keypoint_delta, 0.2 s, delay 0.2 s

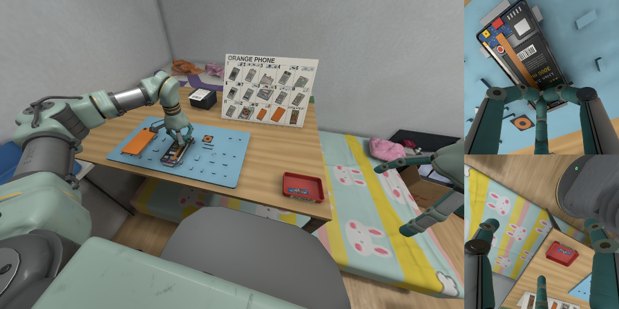R 377 301 140, 0 100 0, -97 0 26, 142, tips 0 -82 147, 71 41 147, -71 41 147. L -214 466 489, 0 100 0, -97 0 25, 8, tips 0 12 133, 11 -6 133, -10 -6 133. Base. Camera 499, 0 75 66, 100 0 0

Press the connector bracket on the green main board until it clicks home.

R500500500 L503505499508500497492500501t500494500i493503500m507504500 B500500500
